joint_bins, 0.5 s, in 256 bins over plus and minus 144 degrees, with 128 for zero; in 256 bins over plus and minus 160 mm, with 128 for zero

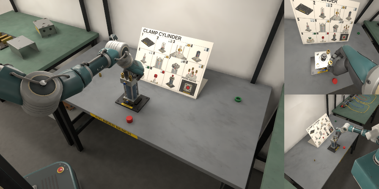R joints 53 30 -62 70 55 -56 45, 656 -96 190, -18 33 -93, 98 -5 -21, 7, tips 15 31 124, 16 62 125, 7 45 63, -10 41 56, -22 41 51. Torso joints 899. Base. Camera 382 -809 771, 31 67 -67, 88 -46 -6

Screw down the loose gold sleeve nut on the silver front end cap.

134 119 131 105 149 119 75 19 128 128 128 128 129 128 128 127 133 128 127 131 128 126 132 128 128 128 128
